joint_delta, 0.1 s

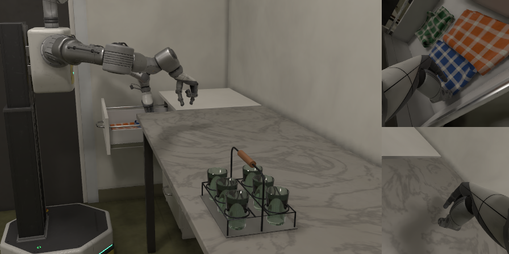R joints 59 76 -67 126 51 -56 58, 618 -263 923, 0 0 -100, 96 29 0, 17, tips 15 27 134, 16 74 136, 7 47 80, -11 43 71. L joints 41 70 -64 73 101 -54 -93, 576 587 673, 16 38 -91, 1 92 39, 14, tips 15 -30 134, 16 -72 135, 7 -47 80, -11 -44 71. Torso joints 670. Base. Camera 144 -2074 1319, 25 93 -26, 96 -26 0

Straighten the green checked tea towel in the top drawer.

R500500500500500500500501t500500500i500500500m500500500r500500500 L507537510554502485532499t500500500i500500500m500500500r500500500 B500500500
